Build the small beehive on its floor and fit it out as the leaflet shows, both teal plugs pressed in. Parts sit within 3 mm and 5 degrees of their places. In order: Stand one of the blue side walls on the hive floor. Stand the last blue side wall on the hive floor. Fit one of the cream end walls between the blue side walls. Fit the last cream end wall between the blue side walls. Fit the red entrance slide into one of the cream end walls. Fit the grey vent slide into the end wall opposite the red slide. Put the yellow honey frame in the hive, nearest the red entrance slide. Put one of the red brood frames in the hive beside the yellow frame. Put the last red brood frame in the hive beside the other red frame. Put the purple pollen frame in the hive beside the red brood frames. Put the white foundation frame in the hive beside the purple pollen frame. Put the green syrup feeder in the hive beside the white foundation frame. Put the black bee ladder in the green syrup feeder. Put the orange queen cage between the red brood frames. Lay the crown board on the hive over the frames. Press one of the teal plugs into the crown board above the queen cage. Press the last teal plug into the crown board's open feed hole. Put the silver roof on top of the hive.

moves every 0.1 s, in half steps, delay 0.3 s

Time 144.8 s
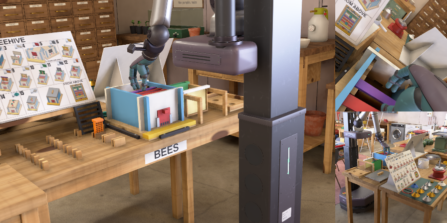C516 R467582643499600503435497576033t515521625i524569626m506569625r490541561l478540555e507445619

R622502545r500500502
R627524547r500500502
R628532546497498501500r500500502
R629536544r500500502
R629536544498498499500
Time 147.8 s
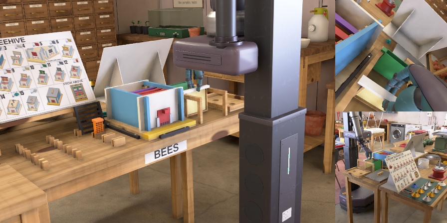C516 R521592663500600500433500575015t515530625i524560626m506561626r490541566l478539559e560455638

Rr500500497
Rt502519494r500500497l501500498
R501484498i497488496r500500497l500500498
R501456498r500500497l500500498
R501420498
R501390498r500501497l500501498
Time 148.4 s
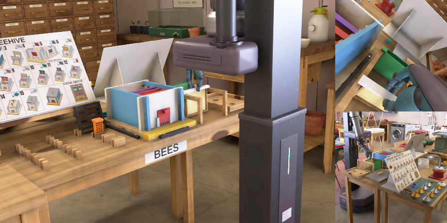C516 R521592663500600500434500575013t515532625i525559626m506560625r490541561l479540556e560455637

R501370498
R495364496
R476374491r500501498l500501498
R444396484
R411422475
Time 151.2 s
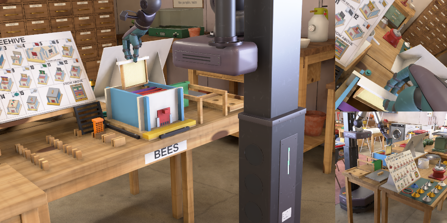C516 R460558648500600500433500575013t514532625i524559626m506560625r490542556l478541551e510430596

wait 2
R503508499499504502500t504519494r499501500
R503522499499508504500
R503544497
R505564498499504504500
R504582500
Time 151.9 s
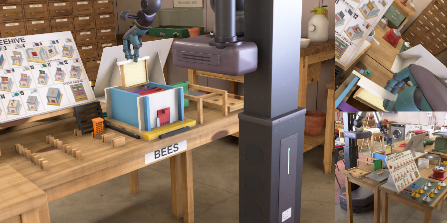C516 R461558648500600500434500575013t515532625i524559626m506560625r490543556l478541551e509430596

R504594500e446564559
R503590499e448564553
R503578497e455558545
R506560496
R506548496
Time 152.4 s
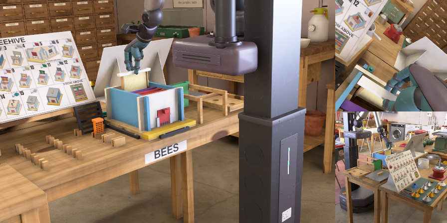C516 R461573648498600499436500577013t515532625i524559626m506560625r490543556l478541551e499441606

R505538498
R505530498
R503520499
hold
hold
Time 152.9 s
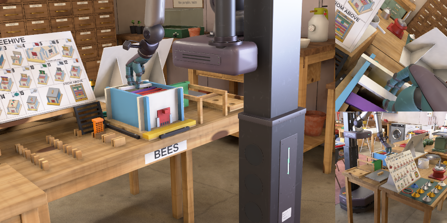C516 R461585647498600499436499577013t515532625i524559626m506560625r490543556l478541551e493449611

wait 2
R503496499t501510497i499494498m500496498
Rt501500500i500499500m500499500
R501494503t500498500i500502500m500502500
R499496504t500496500i500504500m500504500
R499496504t500490500i501513500m500511500r500499502l500499501
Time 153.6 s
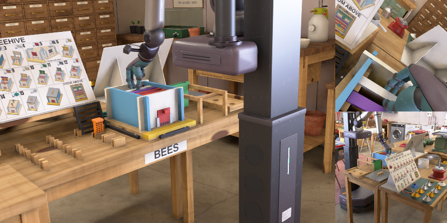C516 R461587647498600499436499577014t515531625i524559626m506560625r490543556l478541551e492450612

R499492504t500488499i499513499m500511500r501497503l501497503
R502468505t501488499i499508499m500507500r500498506l501498505
R512442509t500489500i499502499r500499504
R533428527t500490500l500500502
R557434549502500501500t500501500i500499500r500500502l500501503
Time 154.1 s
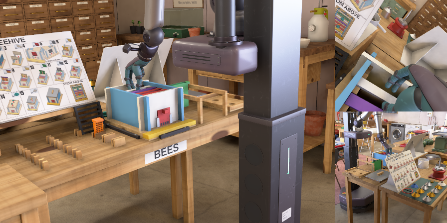C516 R461586648498600499436499577031t515525624i524572626m506570625r490541559l478539553e493449611

R577464569502498501500t500505500r500500502
R591496581t500506501r500500502l501500502
R596520585503498499500r500500502l500500501
R598532588r500500502l500500501
R598536588504498501500r500500502l500500501
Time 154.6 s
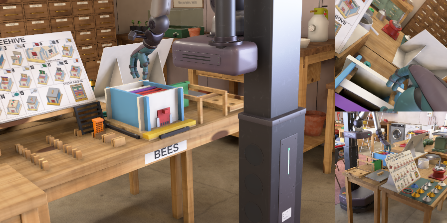C516 R470575656498600500436499577038t515519624i524572625m506572625r490540563l478540558e509441616

R598536586
R595534582504498501500
R588534578
R569534560502498501500
R549532542
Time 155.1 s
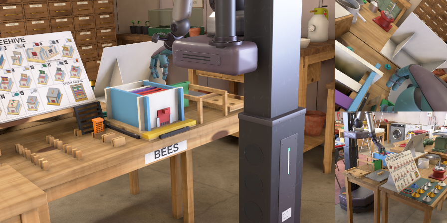C516 R489582675498600501435497576036t515521625i524572625m506572625r490540566l478539560e528448632

R527522521
hold
R504504501
R503500499
hold
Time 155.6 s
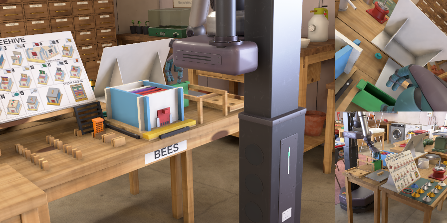C516 R501588685497600502434496575036t515521625i524572625m506572625r490540566l478539560e539455639

hold
hold
hold
hold
R501506498t500504500i500496500m500497500
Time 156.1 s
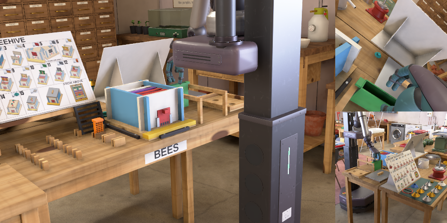C516 R501589685497600502434496575036t515521625i524572625m506572625r490540566l478539560e539455640

R498514499501500498500t500506500i500495500m500495500
R498520499i500495500
R498518499t500505500i500494500m500495500
R499512497t500505500i500495500m500495500
R501506498t500500499i500494500m500495500
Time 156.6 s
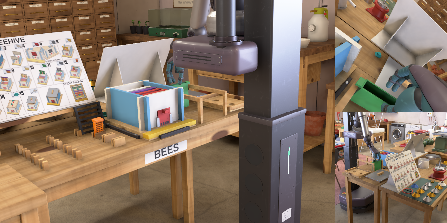C516 R501590685498600502434497575028t515526625i524568626m506569625r490540566l478539560e537457640

Ri500499500m501498500
Rt500508498i499497499m500498499r500500499
Rt501516496i499495498m500496498r500500497l501500497
Rt502520495i499492497m500494497
Rt502518495i499491497m500493497r500500497
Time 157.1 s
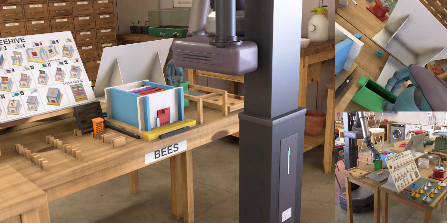C516 R501592685498600503434497575022t515527624i524563626m506564625r490540566l478539560e536458641

Rr500500497l501500498
Rm499492497l501500498
Rr500500497l500500498
R499500497
Rr500501497l500500498
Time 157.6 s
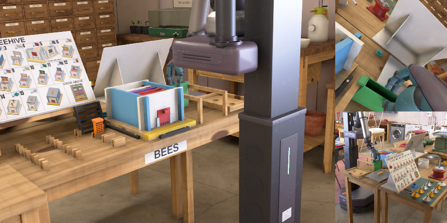C516 R501592685498600503434497575019t515530624i524564625m507564625r490540562l479540556e536458641

hold
Rr500501498l500501498
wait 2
R501466498r499501499l500501499
R501432498
R500392500
R501370496r500502499
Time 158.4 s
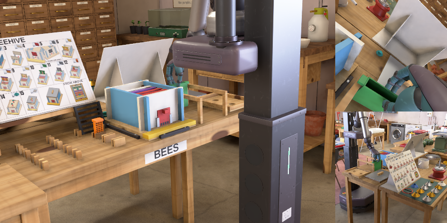C516 R501592685498600502434497575019t515530624i524564625m506564625r490541557l478541552e536457641

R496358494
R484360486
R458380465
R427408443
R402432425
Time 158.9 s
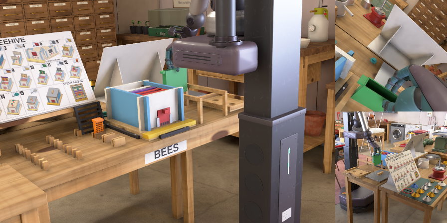C516 R500569685498600503434497575019t515530624i524564625m506564625r490543556l478541551e549441627

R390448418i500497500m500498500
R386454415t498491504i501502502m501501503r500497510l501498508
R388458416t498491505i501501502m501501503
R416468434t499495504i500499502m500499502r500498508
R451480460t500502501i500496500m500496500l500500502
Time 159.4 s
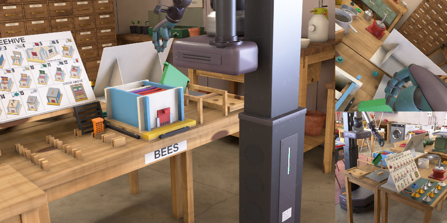C516 R483552673498600503434497575000t516545620i523556624m506556623r490543556l478541551e535429611

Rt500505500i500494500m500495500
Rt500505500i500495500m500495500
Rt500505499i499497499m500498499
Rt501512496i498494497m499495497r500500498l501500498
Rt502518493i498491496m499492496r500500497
